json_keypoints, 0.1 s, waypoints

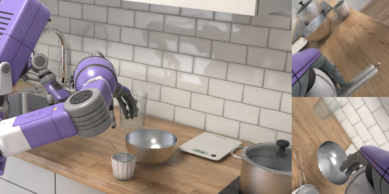R 481 65 201, 23 -18 -96, 58 81 -1, 84, tips 15 -3 124, 21 96 125, 4 96 126, -12 97 122. L 288 454 76, 4 5 -100, -71 71 0, 15, tips 16 -29 124, 21 -60 126, 4 -59 125, -12 -56 122. Camera 282 -1371 730, 18 94 -30, 98 -18 4
{"right": {"points": [453.7, 86.1, 315.5, 450.5, 22.5, 201.3, 510.9, 107.2, 199.8], "thumb": [14.9, -2.8, 124.4], "index": [21.1, 96.3, 125.1], "middle": [3.8, 96.1, 125.5], "ring": [-12.4, 96.7, 121.7]}, "left": {"points": [282.6, 448.0, 196.0, 275.2, 466.5, 76.3, 300.2, 441.3, 76.2], "thumb": [15.9, -29.0, 124.3], "index": [21.2, -60.0, 125.5], "middle": [3.8, -58.8, 125.2], "ring": [-12.2, -56.0, 122.2]}}

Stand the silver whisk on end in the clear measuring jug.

{"right": {"points": [453.7, 85.6, 315.8, 451.3, 22.2, 201.5, 510.5, 107.3, 200.0], "thumb": [15.0, -2.7, 124.4], "index": [21.2, 95.9, 125.1], "middle": [3.9, 96.3, 125.5], "ring": [-12.3, 96.9, 121.7]}, "left": {"points": [282.9, 448.1, 205.6, 280.4, 461.2, 85.9, 295.2, 446.3, 85.8], "thumb": [16.1, -42.9, 120.4], "index": [20.7, -51.5, 122.6], "middle": [4.0, -55.7, 124.0], "ring": [-11.9, -53.0, 121.1]}}
